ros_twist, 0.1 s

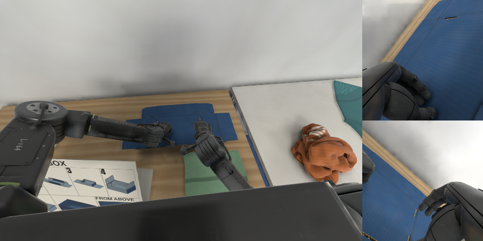R 384 -102 115, 21 -2 -98, 97 -8 21, 50, tips 13 6 105, 17 69 105, 3 69 105, -11 68 102, -23 85 87. L 443 31 15, 0 0 -100, -92 38 0, 13, tips 13 -27 104, 18 -52 105, 3 -52 105, -10 -53 102, -23 -55 92. Base. Head -6 57. Camera 121 -6 649, 54 -5 -84, -10 -99 0

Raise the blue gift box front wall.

right_twist: {linear: {x: 0.055, y: -0.009, z: 0.014}, angular: {x: -0.03, y: 0.04, z: -0.06}}
right_gripper: {position: 0.050}
right_thumb: {thumb_x: -0.001, thumb_y: 0.012, thumb_z: -0.002}
right_index: {index_x: 0.000, index_y: 0.000, index_z: 0.000}
right_middle: {middle_x: 0.000, middle_y: 0.000, middle_z: 0.000}
right_ring: {ring_x: 0.000, ring_y: 0.000, ring_z: 0.000}
right_little: {little_x: 0.000, little_y: 0.000, little_z: 0.000}
left_twist: {linear: {x: 0.000, y: 0.000, z: 0.000}, angular: {x: 0.00, y: 0.00, z: 0.00}}
left_gripper: {position: 0.013}
left_thumb: {thumb_x: 0.000, thumb_y: 0.000, thumb_z: 0.000}
left_index: {index_x: 0.000, index_y: 0.000, index_z: 0.000}
left_middle: {middle_x: 0.000, middle_y: 0.000, middle_z: 0.000}
left_ring: {ring_x: 0.000, ring_y: 0.000, ring_z: 0.000}
left_little: {little_x: 0.000, little_y: 0.000, little_z: 0.000}
cmd_vel: {linear: {x: 0.000, y: 0.000}, angular: {z: 0.00}}
head: {pan: 0.00, tilt: 0.00}
